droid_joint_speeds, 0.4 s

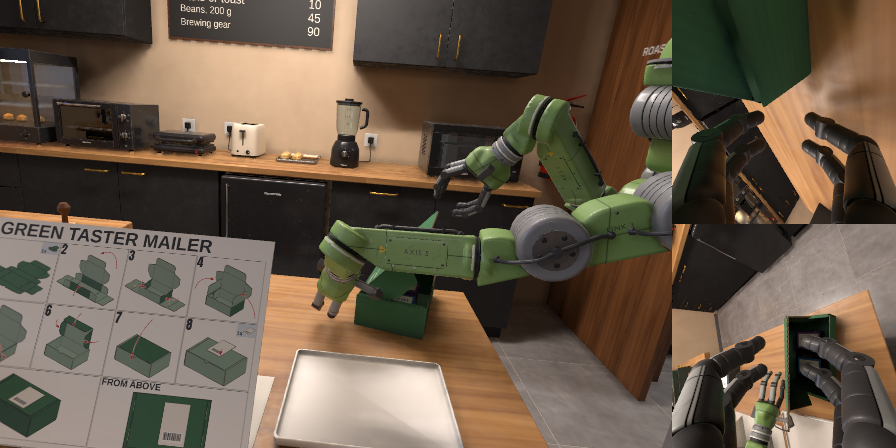R joints -37 -25 79 80 15 -139 -107, 496 -74 1057, 59 -30 -75, -79 -3 -61, 39, tips 18 -28 146, 18 28 146, -18 28 146, -18 -28 146. L joints 5 33 22 31 71 -89 -82, 702 83 837, 27 -65 -71, 20 76 -62, 44, tips 18 30 147, 18 -30 147, -18 -30 147, -18 30 147. Torso joints 695. Base. Camera 450 873 1243, 30 -91 -28, -94 -34 8

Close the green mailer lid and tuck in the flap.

[0.00, 0.02, -0.01, -0.02, 0.00, 0.01, 0.00, 0.69, 0.000, 0.000, 0.000, 0.000, 0.000, 0.000, 0.000, 0.000, 0.000, 0.000, 0.000, 0.000, -0.17, -0.17, 0.08, 0.12, -0.08, 0.12, 0.11, 0.65, 0.000, 0.000, 0.000, 0.000, 0.000, 0.000, 0.000, 0.000, 0.000, 0.000, 0.000, 0.000, 0.000, 0.000, 0.000, 0.000]
